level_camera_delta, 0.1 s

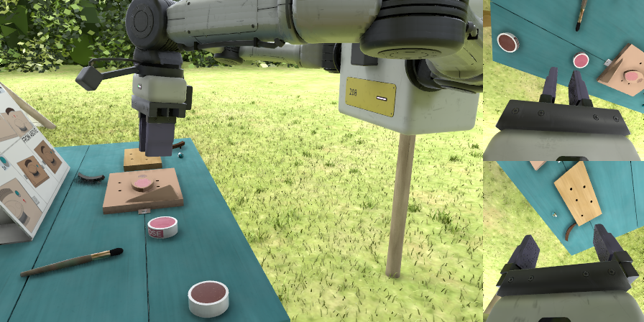R -230 92 1114, -2 99 -14, -99 -1 13, 94. L -131 150 581, -11 99 -6, -48 0 87, 22. Base. Camera 330, 0 29 96, 100 1 0

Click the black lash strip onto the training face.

R500500502500500500500 L499500502500500500500 B500481531
